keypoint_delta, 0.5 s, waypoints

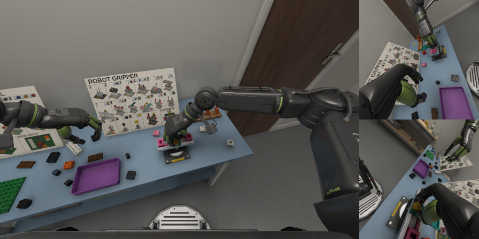R -14 455 280, 0 100 1, -97 0 -24, 11, tips 6 35 122, 25 62 125, 7 60 125, -9 41 58, -21 40 52. L -304 364 238, 0 100 0, -77 0 -64, 31, tips 15 -24 124, 24 -70 126, 6 -70 125, -10 -40 66, -21 -39 59. Base. Head 0 49. Camera 1402, 0 75 66, 100 0 0

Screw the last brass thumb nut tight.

R501499499489500491510500513t510505499i498494498m499496499r499502498l500501499 L501500500495500497502500503t501500500i501499500m499500499r500500500l500500500 B500500500 E500500
